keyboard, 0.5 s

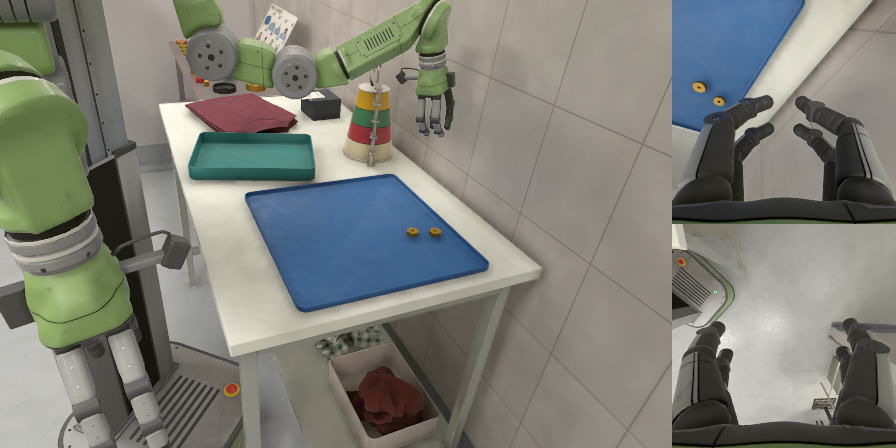R -175 373 288, 14 99 -4, 47 -10 -88, 126, tips 18 -74 147, 18 74 147, -18 74 147, -18 -74 147. L 267 398 1084, 24 97 4, 50 -16 85, 24, tips 19 20 147, 18 -20 146, -18 -20 146, -18 20 146. Base. Camera 602, 3 53 84, 100 -6 0

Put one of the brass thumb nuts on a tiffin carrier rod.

L> d4 f57 s102 k4 q17 j7
